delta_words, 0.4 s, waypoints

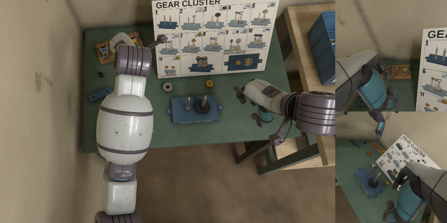R 236 790 279, -1 100 0, -52 0 85, 20, tips 25 30 134, 26 86 135, 9 54 93. L -114 829 481, 20 96 18, 70 -1 -72, 10, tips 25 -35 132, 26 -78 133, 9 -55 91. Camera 1849, -1 95 33, 100 1 0

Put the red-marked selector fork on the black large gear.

R right 1 near 1 tipright 1 open 1t500500500i500500500m500500500 L left 60 down 109 away 94 tipaway 1 ccw 9 open 5t500502502i499495502m500500501
